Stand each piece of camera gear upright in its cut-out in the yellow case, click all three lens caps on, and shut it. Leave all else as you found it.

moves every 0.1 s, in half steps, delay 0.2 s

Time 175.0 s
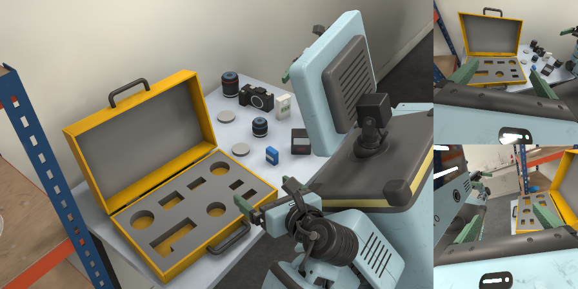C541 R545663495442518420420505559110e597724562 L509667403453527584588509546110e497709321

hold
R500496500 L500496500
R501484499e511480503 L501486499e500486500
R503470497e521462505 L503472497e500472500
R504458499501500501500e522450504 L503458497501500501500e500460500
R501450499e515444502 L501448499e506452495
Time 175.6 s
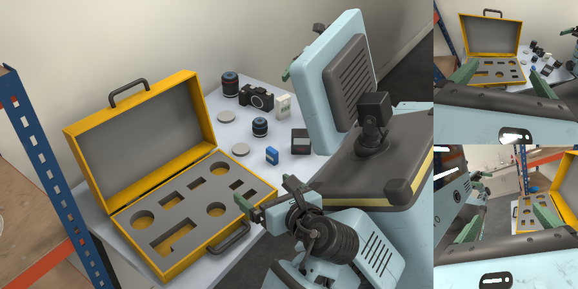C541 R545659494442518420420505559110e599720562 L510663402453527584588509546110e497705321

R501444499e511440500 L501446499e512448492
R501452499e513448499 L501452499e509454495
R503456500501500501500e514454498 L501458499e501460499
R500458500e514456495 L503456497501500501500e500460500
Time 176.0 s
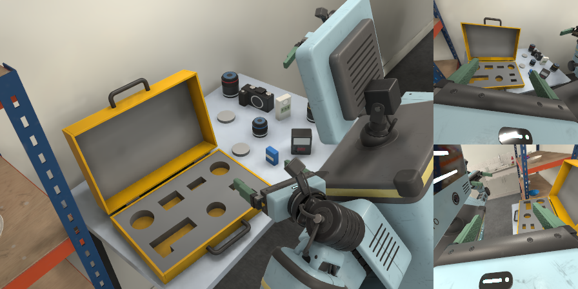C541 R546648494442518420419504559110e602707563 L510652402453526584588509546110e499695319

R500456500e514452495 L510446493504500504500e506454497
R501458499e517454495 L519440485504500507500e510452493
R501460499e519458494 L523440481505500509500e510452493
R501458499e519454491 L531434477507500510500e513450491
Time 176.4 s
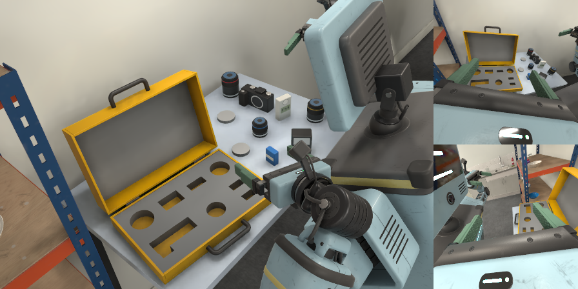C541 R546638494442518420419504559110e605697562 L512641400452523585588511546110e500685319

R500458500e520454490 L536428475509500510500e516446488
R499462501e525456488 L539430472511500512500e516448488
R496474504e529464487 L534444475508500512500e509458495
R493490507499500499500e525478488 L520466484504500507500e501472501
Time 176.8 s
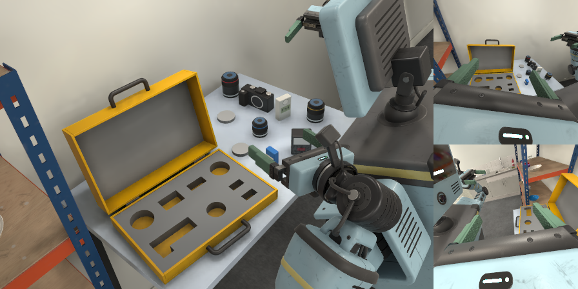C541 R546629494442518420419503559110e609687559 L520626395451513586587515547110e504674316

R490504507497500497500e514496495 L507488496
Re503502500
hold
hold
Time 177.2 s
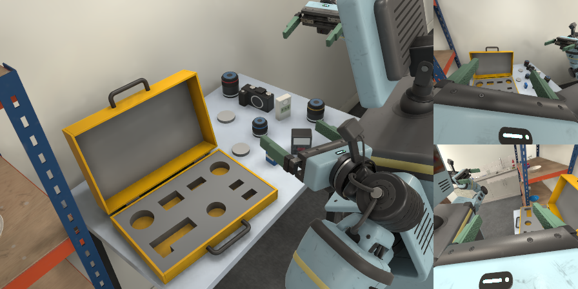C541 R544629495443517420419506559110e613685558 L522622393451511586586517547110e504670317

hold
B500501502
B502505511
B505512527
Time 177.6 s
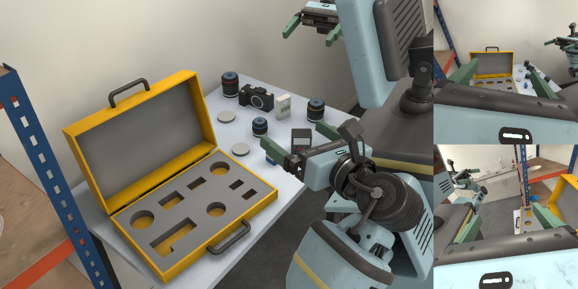C541 R545628494443517420419505559110e612684558 L523621393450510586586517548110e504670316

B508520544
B510526556
B512530564
B512532568
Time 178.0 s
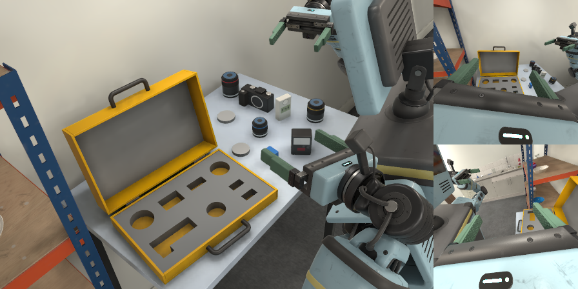C541 R530628483452517414413505549110e590684553 L520621379440510580580517558110e511670300

B511531567
B510528561
B509523550
B507516536
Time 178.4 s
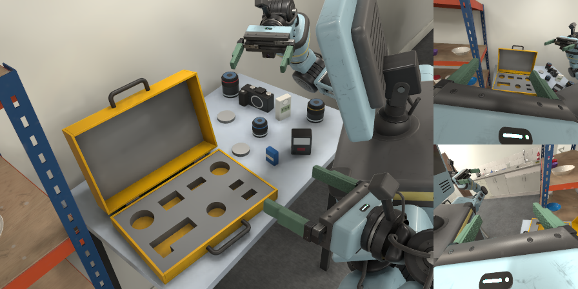C541 R508628458471518406405505531110e552684539 L519621355426510566567517572110e526670276

B504508519
hold
hold
hold
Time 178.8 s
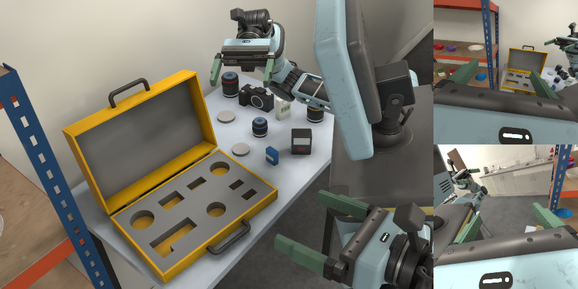C541 R501628448477518404403505524110e540684533 L519621346421510561562517577110e532670268

hold
hold
hold
hold
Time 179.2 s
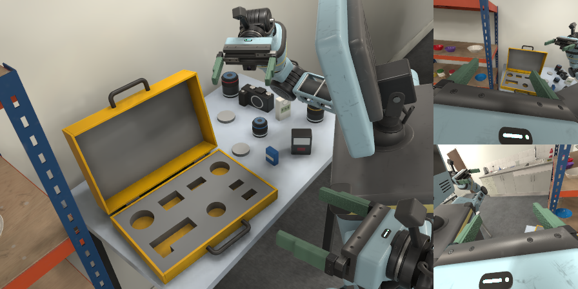C541 R502628449477517404403505524110e541684533 L520621347422510561562517577110e532670269

hold
R498506513503504500478 L500500500
R496514528504508499500
R493526555509516498500
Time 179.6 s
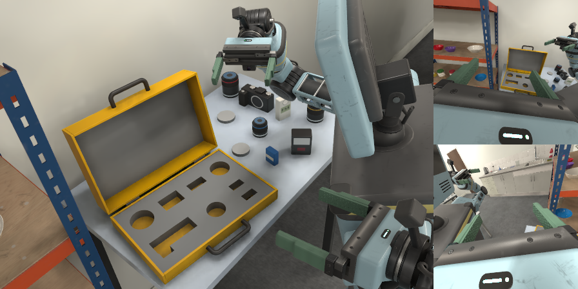C541 R502629450476518405403505525110e541684534 L520621347422510561562517577110e532670269

R491538579513524496500
R490546596514530495500
R490548601514532495500
R487550604516532494500
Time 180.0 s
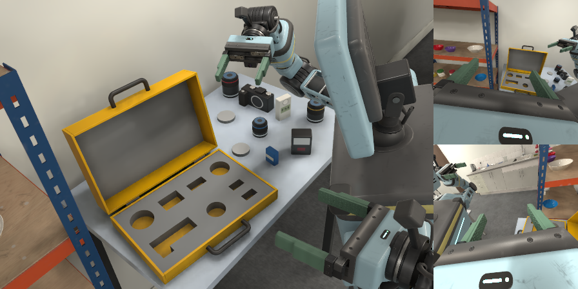C541 R500636466461526412409505541088e554686542 L520621347422510561562517577110e532670269

R487552604516532491500
R488552606515532489500
R490550607515532489500
R490550607515532489500
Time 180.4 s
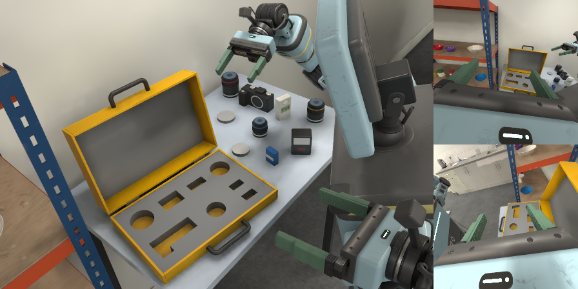C541 R497648489444538427422504563088e574686549 L520621347422510561562517577110e532670269

R491550606513532488500
R491550606512532489500
R491550606510532488500
R493550607511532485500
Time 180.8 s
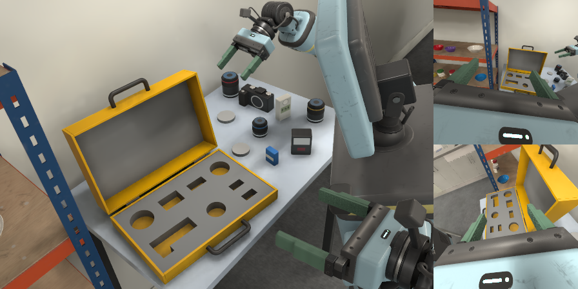C541 R495658512432549446440504580088e590682552 L520621347422510561562517577110e532670269

R493550607511532485500
R493550607509532486500e530476500
R494550606508534485500
R495550607508534485500
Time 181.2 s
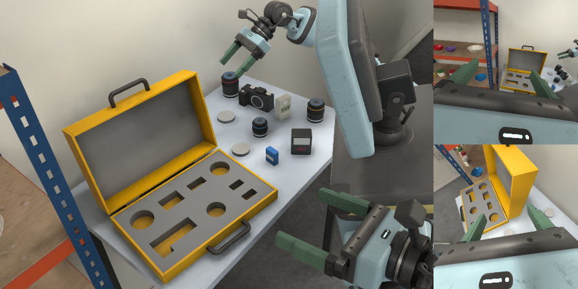C541 R494669535427560467461503592088e600676552 L520621347422510561562517577110e532670269

R495548607508532485500
R495550607506532483500
R494552606504534483500
R496550605501534483500
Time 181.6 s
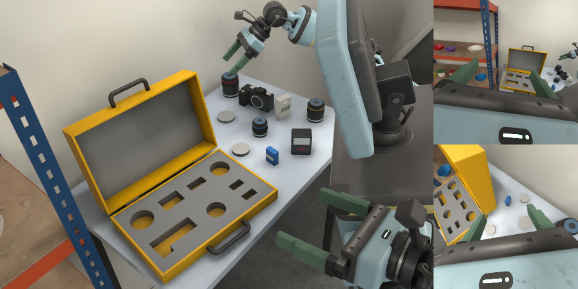C541 R493680559430570487484502599088e599677552 L520621347422510561562517577110e532670268

R497550603501534483500
R497548603502534482500
R497550603501532483500
R496554602499532484500
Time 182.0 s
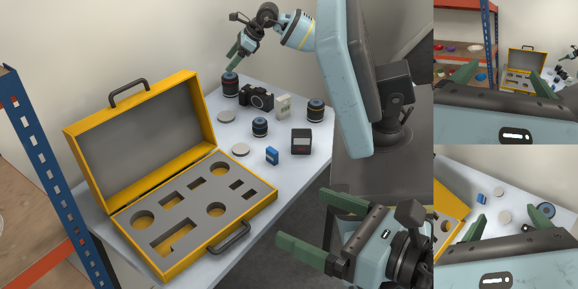C541 R492691582438579505510502600088e590682552 L520621347422510561562517577110e532670268

R496558596499530484500
R497558576499526487500
R498556557499520490500
R497548535500512494500
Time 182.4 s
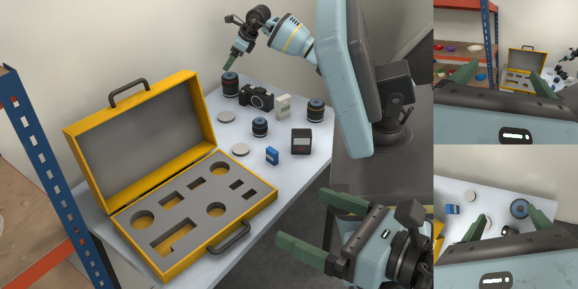C541 R492704602450585515531501595088e578684550 L520621347422510561562517577110e532670268

R498538518500506497500
R498526507
R499514501
R499506499
